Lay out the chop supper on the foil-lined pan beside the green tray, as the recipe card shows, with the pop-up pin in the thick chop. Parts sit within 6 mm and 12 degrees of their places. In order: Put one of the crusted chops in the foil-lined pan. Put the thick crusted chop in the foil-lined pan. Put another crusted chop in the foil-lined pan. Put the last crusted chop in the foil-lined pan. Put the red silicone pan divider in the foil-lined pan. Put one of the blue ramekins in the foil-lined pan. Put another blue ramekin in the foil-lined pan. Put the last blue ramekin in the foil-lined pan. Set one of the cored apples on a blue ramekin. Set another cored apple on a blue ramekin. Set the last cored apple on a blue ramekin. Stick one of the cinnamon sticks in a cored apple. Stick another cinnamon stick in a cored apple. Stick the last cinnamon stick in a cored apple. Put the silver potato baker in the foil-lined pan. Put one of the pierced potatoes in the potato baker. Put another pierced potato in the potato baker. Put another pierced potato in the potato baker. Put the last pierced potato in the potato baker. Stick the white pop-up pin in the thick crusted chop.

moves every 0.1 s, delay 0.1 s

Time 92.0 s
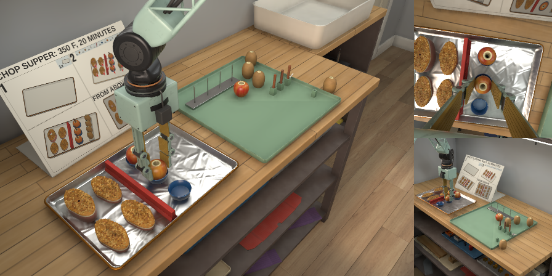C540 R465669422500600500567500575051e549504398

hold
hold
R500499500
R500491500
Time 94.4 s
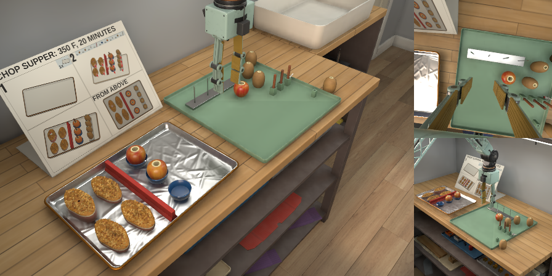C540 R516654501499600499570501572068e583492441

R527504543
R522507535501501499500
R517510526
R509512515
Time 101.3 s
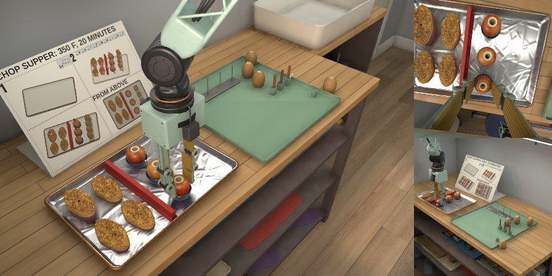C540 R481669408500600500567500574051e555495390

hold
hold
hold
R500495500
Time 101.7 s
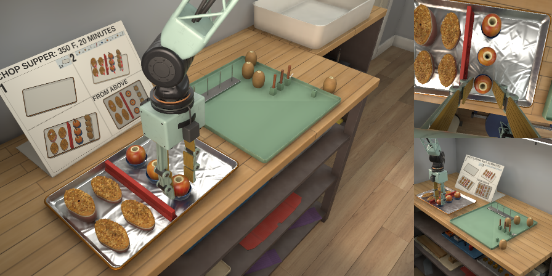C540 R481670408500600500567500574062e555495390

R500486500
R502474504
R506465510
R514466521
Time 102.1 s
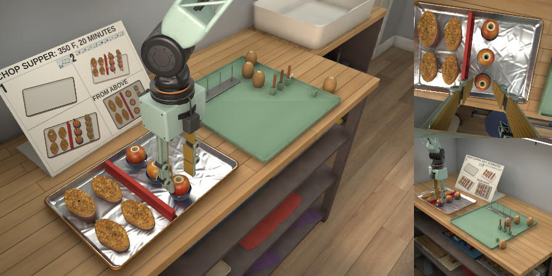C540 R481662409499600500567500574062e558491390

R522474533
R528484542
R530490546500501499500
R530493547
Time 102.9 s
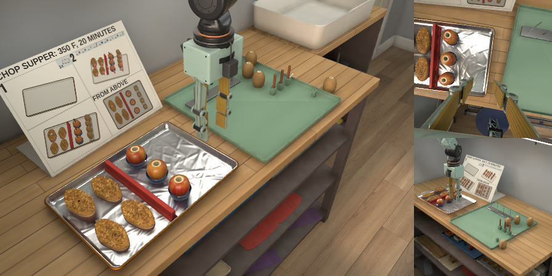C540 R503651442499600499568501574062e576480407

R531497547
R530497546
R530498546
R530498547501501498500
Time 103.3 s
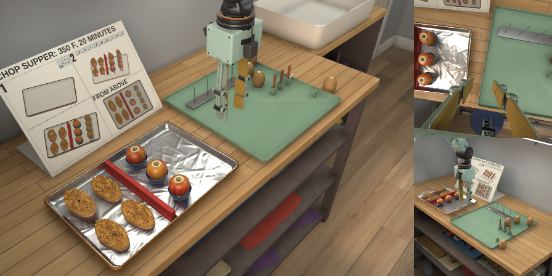C540 R516650461498600499568502573062e584478418

R531498547
R531498547
R531498546502501499500
R530498547
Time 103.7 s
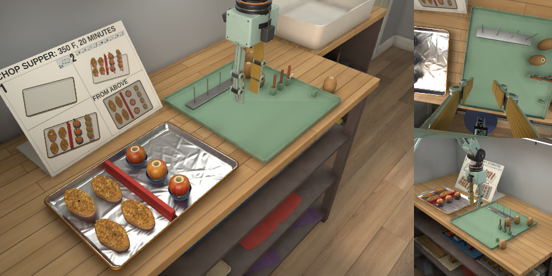C540 R529648480499600499569502573062e591478428

R530498547
R531498547
R531498547501501499500
R530499545
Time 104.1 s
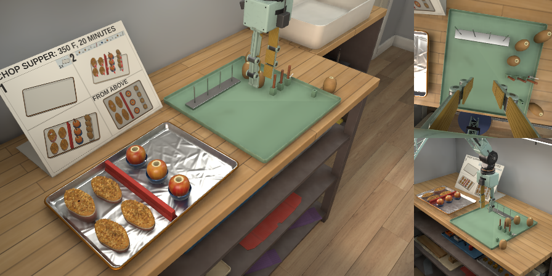C540 R542648500499600499569501572062e599479439

R528501544
R524504538
R520508531502501499500
R513510520
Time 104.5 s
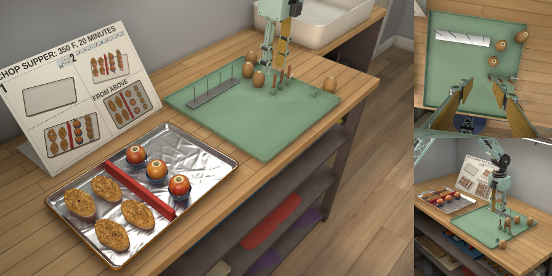C540 R553648517499600498570502572062e606482449

R506511508
R501509502
hold
hold
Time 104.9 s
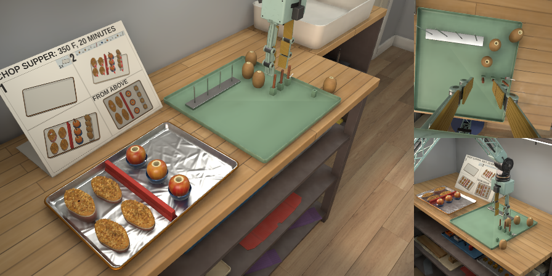C540 R556652520500600499570500571062e606485453

hold
R500501499500500500462
hold
R500500500
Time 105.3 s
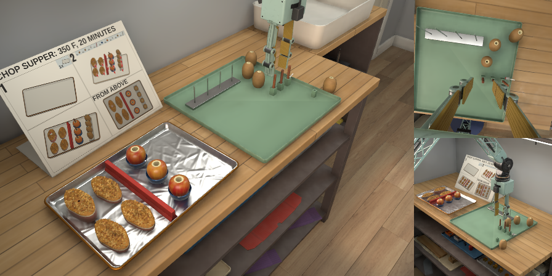C540 R556652520500600500570500571062e606485453

hold
hold
hold
hold
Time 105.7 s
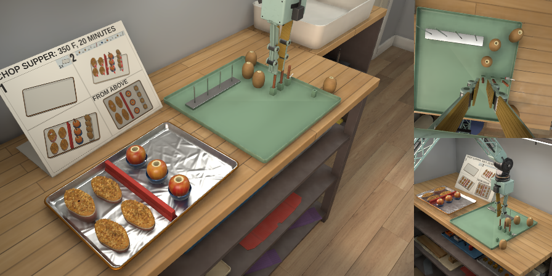C540 R556652520500600500570500571024e606485453

hold
R500504500
R501510499
R502516499
R501518500
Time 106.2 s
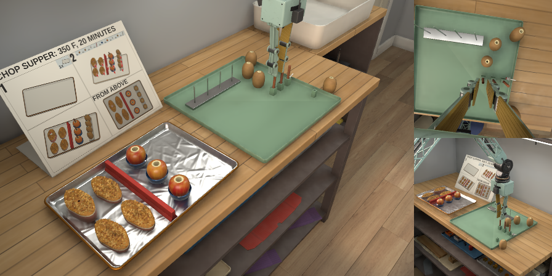C540 R556655520500600500570500571024e606486453

R500516500
R500512500
R500507500
hold
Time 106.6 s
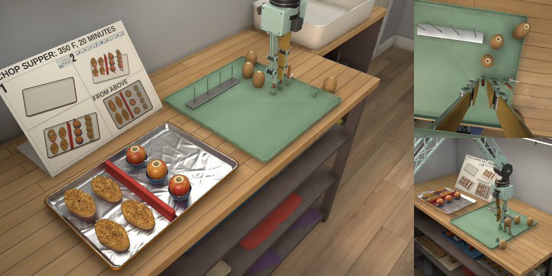C540 R556661520500600500570500571024e604489456

hold
hold
R500500500501500500476
hold
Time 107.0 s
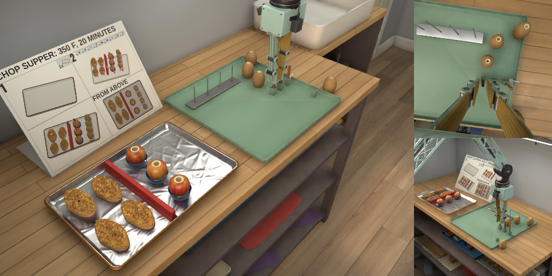C540 R556661520500600500570500571024e604490456

hold
hold
hold
hold
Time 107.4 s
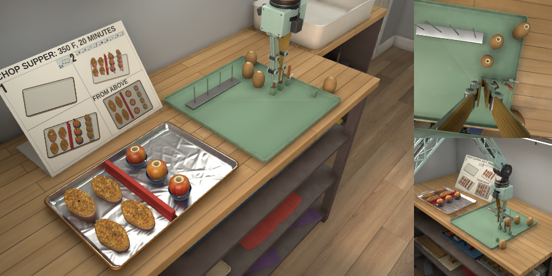C540 R556661520500600501570499571007e604489456

R500498500
R500491500
R500480499
R496468496
R489462491
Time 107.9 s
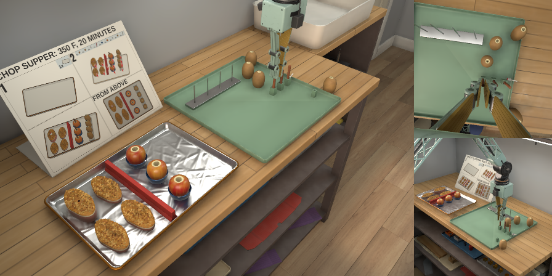C540 R556656520500600501570499571007e605487454

R475467480499499500500
R464477471
R457487466
R456492465
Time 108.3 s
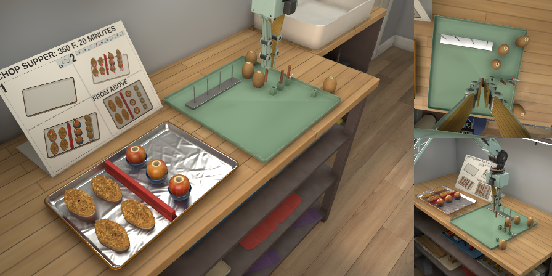C540 R545644511500600501570499571007e604481445

R456496465499499500500
R456497464
R455497464
R456498465
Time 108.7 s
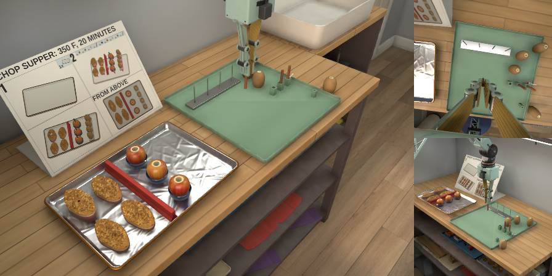C540 R527642497501600501569498572007e594481436

R456498465499499502500
R455498465
R455497465
R456497465499499501500
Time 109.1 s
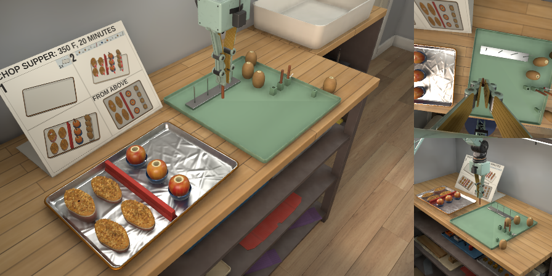C540 R508640482501600501569499572007e584483428

R456498465
R456498465
R456498465
R456498465
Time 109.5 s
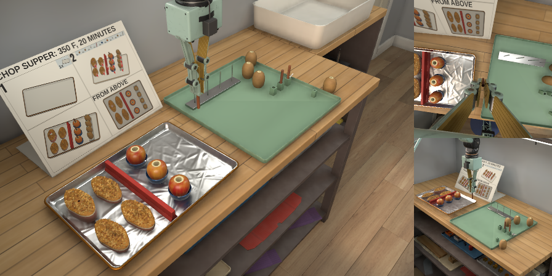C540 R490639468501600501568499573007e574487420

R456498465499499502500
R456499465
R456498465500499501500
R456500465500499501500
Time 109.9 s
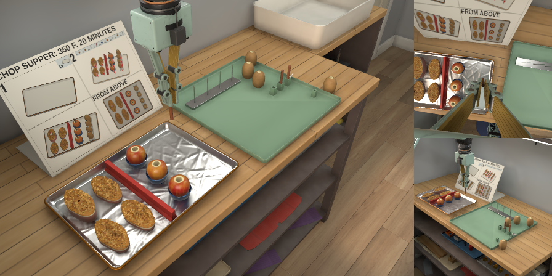C540 R472638453501600500568499574007e565493412

R458501466
R461503469
R467505474
R475509480499499502500
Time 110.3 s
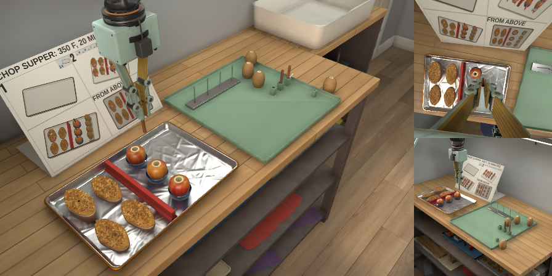C540 R455639440502600501567498574007e554501405

R486511489
R495511497
R500507501
R501502501
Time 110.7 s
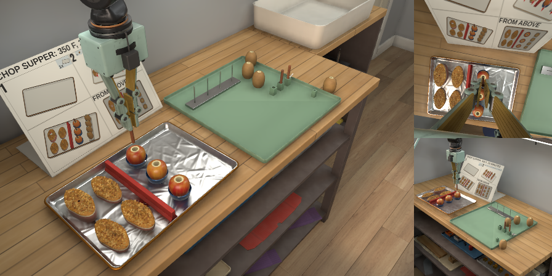C540 R449643436501600500567499575007e549506402

hold
hold
hold
R500507500
R500514500
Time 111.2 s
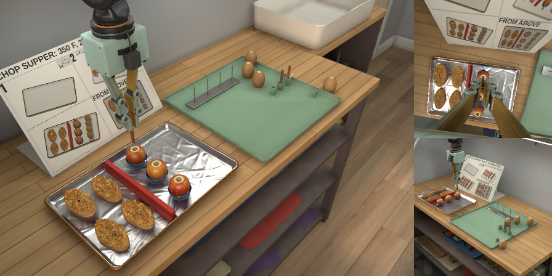C540 R450643436500600500567500575007e550505403

R500518500
R500516500
R500516500
R500520500
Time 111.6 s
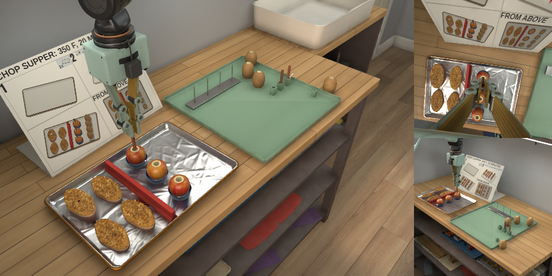C540 R450649436500600500567500575007e548508403

R500522500
R499521500
R500517500
R500512500
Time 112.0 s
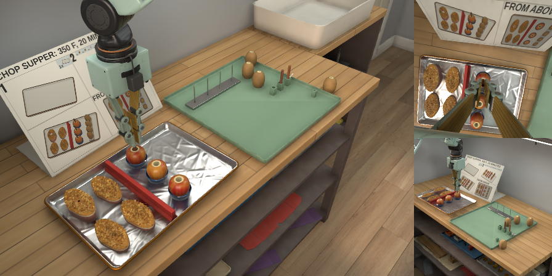C540 R449658436500600500567500575007e545512404

R500506500
hold
hold
R500501500500500500516
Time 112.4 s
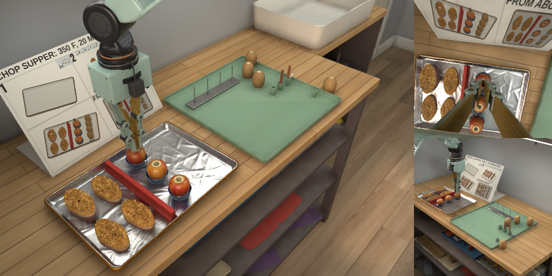C540 R449661436500600500567500575007e544513405

hold
hold
hold
hold
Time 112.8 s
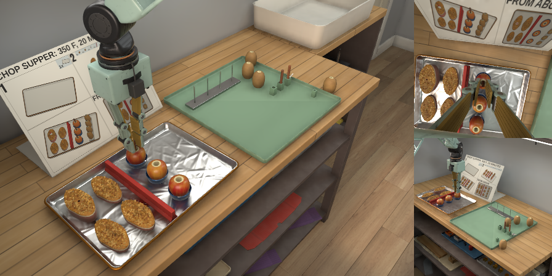C540 R449661436500600500567500575023e544514405

hold
R500494500
R500485500
R506474504
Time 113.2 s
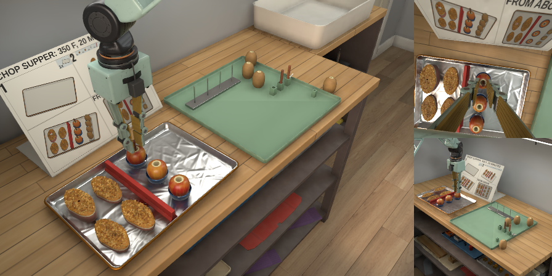C540 R449660436500600500567500575024e545513405

R515468512500501500500
R527470522
R537479531
R543489536
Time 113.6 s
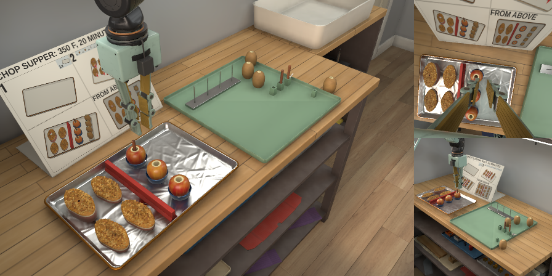C540 R457648442499600501567500574024e551504406

R545495537
R546497537500501498500
R546499538
R546500538
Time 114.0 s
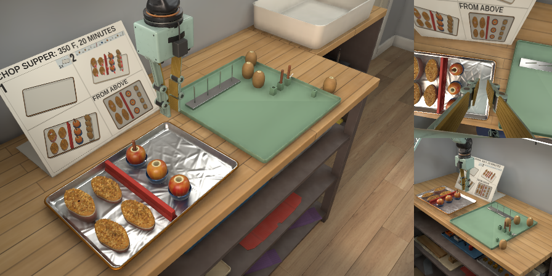C540 R476646457499600500568501574024e563495414

R545500537500501499500
R545501537
R545501537
R546500537
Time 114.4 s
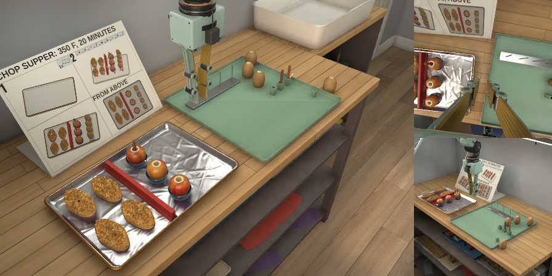C540 R495646473498600500568501573024e574489423

R546500537
R546500538501501498500
R546500537
R545501537
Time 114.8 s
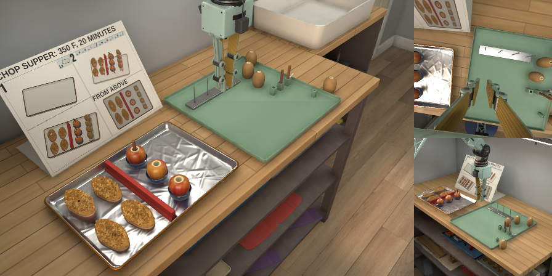C540 R514646488499600500569501572024e584485431

R546501537
R545501538501501499500
R546500537
R546501537
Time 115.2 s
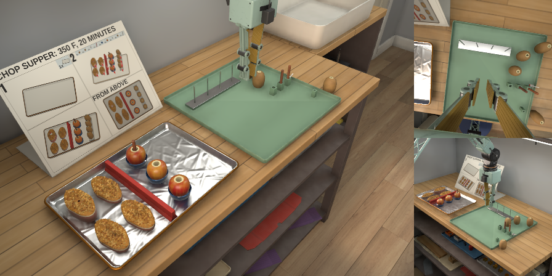C540 R533646503499600500569501572024e594483440

R545501537
R544502537501501498500
R543503536
R538506532
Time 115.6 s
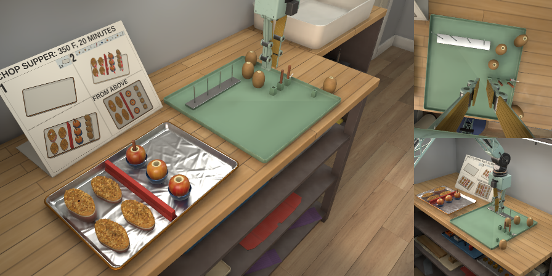C540 R552647518499600500570501571024e605483448

R531509526
R521511517
R510512508501501499500
R502510501
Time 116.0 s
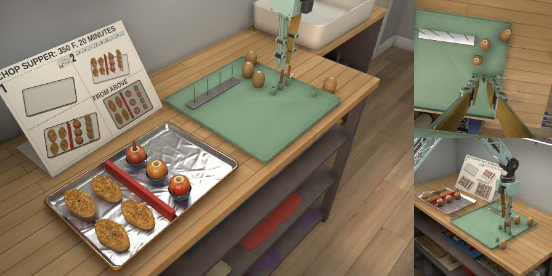C540 R564651528499600499570501571024e611485456

hold
hold
hold
hold
